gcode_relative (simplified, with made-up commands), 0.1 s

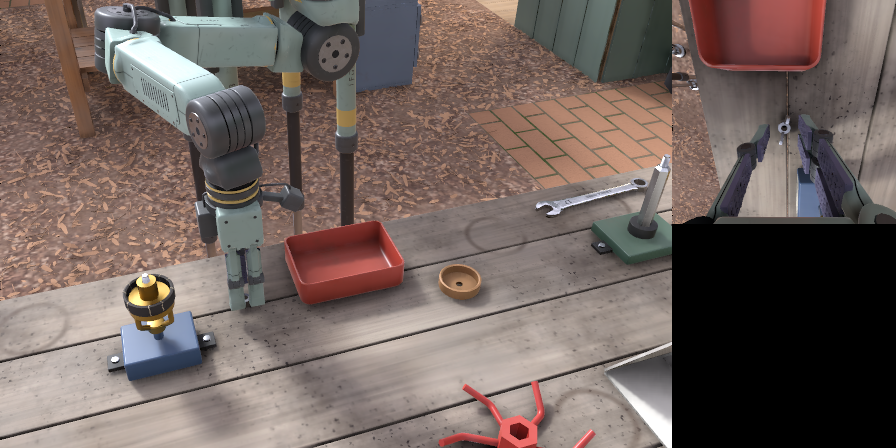R 600 -358 36, 0 0 -100, 96 -27 0, 36. Camera 1230 -616 648, -67 43 -61, 54 84 0

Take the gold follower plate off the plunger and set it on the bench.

G91 G1 X0.1 Y-4.6 Z15.9 A0.1 B0.0 C-2.5 S36.0
